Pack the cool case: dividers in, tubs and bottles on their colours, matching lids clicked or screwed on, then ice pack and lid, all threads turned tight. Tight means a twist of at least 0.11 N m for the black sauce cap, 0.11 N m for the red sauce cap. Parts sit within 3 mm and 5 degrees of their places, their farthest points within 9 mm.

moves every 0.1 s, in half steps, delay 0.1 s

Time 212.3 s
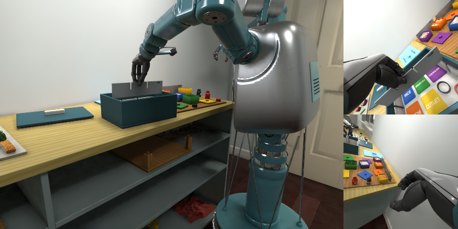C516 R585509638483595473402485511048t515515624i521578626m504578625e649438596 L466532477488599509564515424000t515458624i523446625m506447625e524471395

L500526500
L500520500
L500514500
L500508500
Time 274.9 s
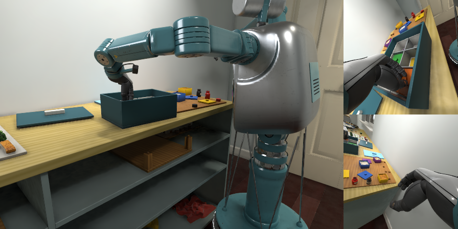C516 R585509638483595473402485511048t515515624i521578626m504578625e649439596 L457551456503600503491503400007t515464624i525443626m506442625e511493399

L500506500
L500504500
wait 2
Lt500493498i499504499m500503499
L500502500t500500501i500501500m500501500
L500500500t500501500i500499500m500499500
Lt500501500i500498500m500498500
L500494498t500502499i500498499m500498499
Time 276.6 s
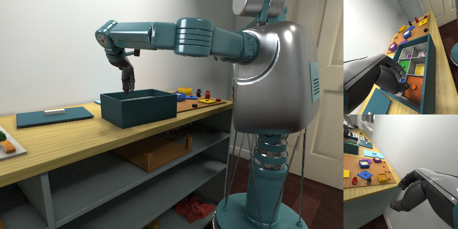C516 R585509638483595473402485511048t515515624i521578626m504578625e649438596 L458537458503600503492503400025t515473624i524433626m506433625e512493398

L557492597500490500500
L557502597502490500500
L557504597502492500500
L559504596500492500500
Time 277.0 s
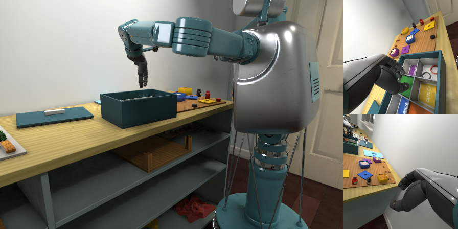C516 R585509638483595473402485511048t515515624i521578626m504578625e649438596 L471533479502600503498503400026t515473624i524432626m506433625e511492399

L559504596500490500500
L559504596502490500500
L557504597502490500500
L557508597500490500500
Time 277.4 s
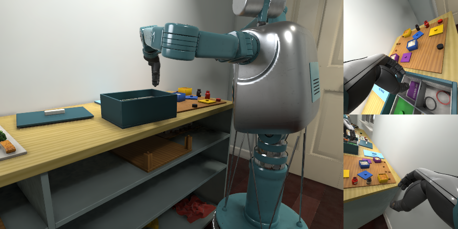C516 R585509638483595473402485511048t515515624i521578626m504578625e649438596 L483534499502600502505502400026t515473624i524432626m506433625e503495407

L557510597500490500500e445520577
L557510597500490500500e446516587
L557512597502492502500
L559514596500492500500
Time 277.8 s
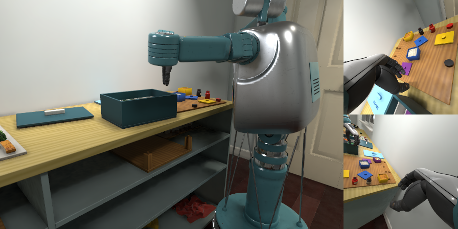C516 R585509638483595473402485511048t515515624i521578626m504578625e649438596 L495536520501600502512502401026t515473624i524432626m506433625e491499423

L559516594500490500500
L557516595500490500500
L557516595500490500500
L557516597500490502500e497512626
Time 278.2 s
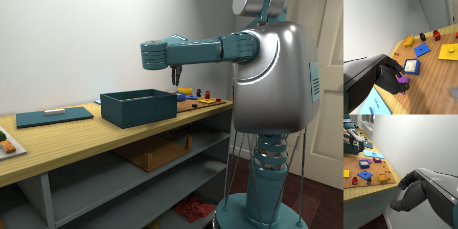C516 R585509638483595473402485511048t515515624i521578626m504578625e649438596 L506539537501600502517502401026t515473624i524432626m506433625e484504448

L557516597502492502500e508510624
L559516596502492500500e518510621
L556520593500492500500
L551522587500492502500
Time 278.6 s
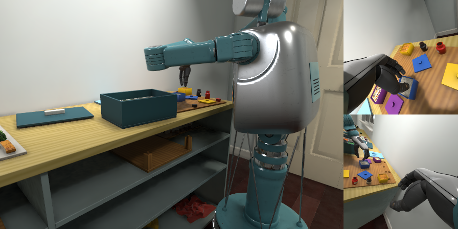C516 R585509638483595473402485511048t515515624i521578626m504578625e649439596 L519543560500600502524502403026t515473624i524432626m506433626e485507474

L548526578500492502500
L537532559
L524538539502496500500
L511534521
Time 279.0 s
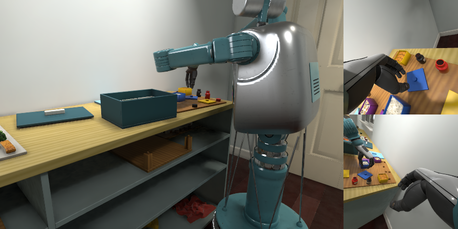C516 R585509638483595473402485511048t515515624i521578626m504578625e649439596 L529548576499600501529501404026t515473624i524432626m506433626e493510493

L503526508
L502514500
L500506498
hold
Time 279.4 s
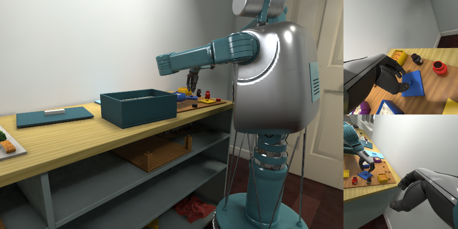C516 R585509638483595473402485511048t515515624i521578626m504578625e649439596 L531554578499600502530502405026t515473624i524432626m506433626e495513495

L500500500
hold
L500508500
L500524500e502506498
L500534500
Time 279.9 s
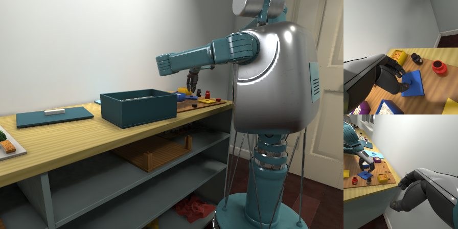C516 R585509638482595473402485511048t515515624i521578626m504578625e649439596 L531554578499600502530502405026t515473624i524432626m506433626e495514495

L500532500
L500524500t500494500i500507500m500505500
L500516500
L500510500i500507500m500505500
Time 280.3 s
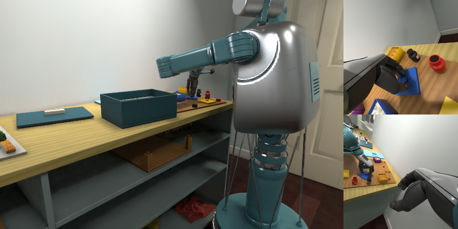C516 R585509638483595473402485511048t515515624i521578626m504578625e649438596 L531561578500600502530502405023t515472624i524434626m506434626e495516494

Lt500495500i500507500m500506500
Lt500495500i500507500m500505500
Lt500494500i500503499
Lt500492499m500500499
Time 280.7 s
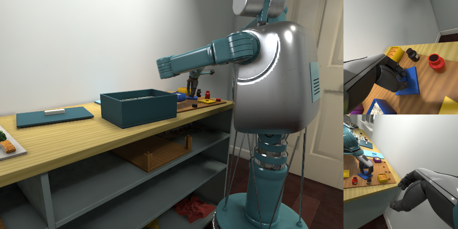C516 R585509638482595473402485511048t515515624i521578626m504578625e649438596 L531561578500600502530502405013t515469625i524442627m506440626e495517494

L500506498t501496499i499502499m500502499
L500498498t501493497i499507498m500505498
L500482498t501489496i498510497m500508497
L498456498500502500500t501485495i498510497m500508497
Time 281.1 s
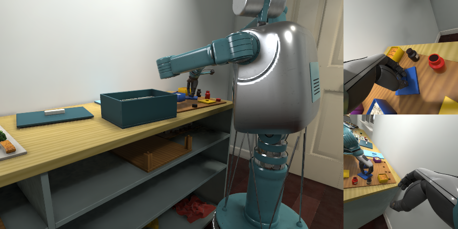C516 R585509638483595473402485511048t515515624i521578626m504578625e649439596 L531561578500600502530502405009t515466625i524443626m506441626e495517494

L493432495500504500500
L479424483500512500500t502485495
L462430465500524500500e467454452
L448442453500532500500
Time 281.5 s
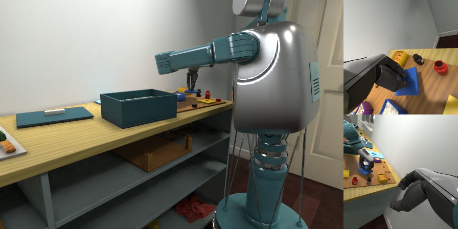C516 R585509638482595472402485511048t515515624i521578626m504578625e649438596 L529549577500600502526502404007t514466624i524445626m506442625e493511493

L442456448500536500500
L444470450500536500500
L449480455498532500500
L454490460498528500500
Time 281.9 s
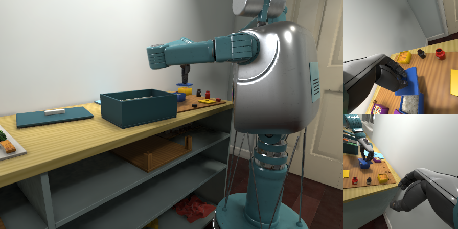C516 R585509638482595472402485511048t515515624i521578626m504578625e649439596 L518539567500600502502502400007t515466624i524445626m506442626e486505477

L461502467500522500500
L474512476500516500500
L486518488498510500500
L493516495
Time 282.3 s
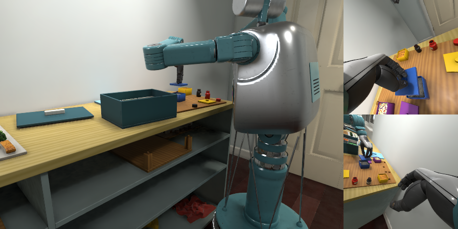C516 R585509638482595473402485511048t515515624i521578626m504578625e649439596 L510539560500600502486502401007t515466624i524445626m506442626e484505467

hold
L500502500
hold
hold
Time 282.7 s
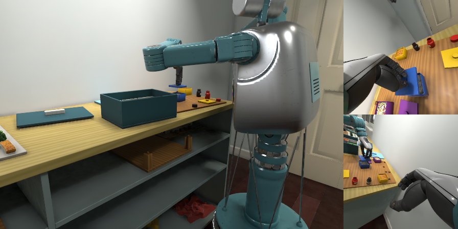C516 R585509638483595473402485511048t515515624i521578626m504578625e649439596 L509541559500600501484501401007t515466624i524445626m506442626e484506467

L500522500500498498500
L500540500500496498500
L500542500
L502532500
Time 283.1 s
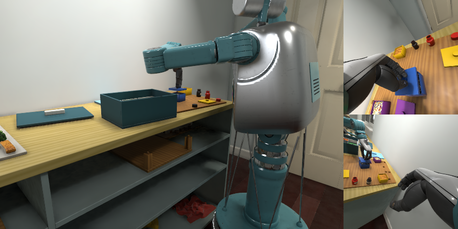C516 R585509638483595473402485511048t515515624i521578626m504578625e649439596 L509546559501600501485501401007t515466624i524445626m506442626e484509466

L500522500
L500514498
L498510500
L500510500
